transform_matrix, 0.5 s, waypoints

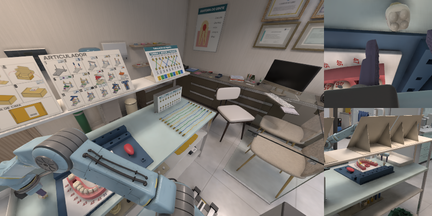R 543 403 75, 0 1 -100, 96 28 1, 53. Base. Camera 5 124 697, 61 -57 -56, -68 -73 0
matrix: -0.277 0.961 0.004 0.543 0.961 0.277 0.011 0.403 0.009 0.007 -1.000 0.075; gripper: 0.053
base: 0.000 0.000 0.000

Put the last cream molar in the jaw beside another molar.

matrix: -0.264 0.965 0.006 0.549 0.965 0.264 0.000 0.418 -0.002 0.006 -1.000 0.050; gripper: 0.036
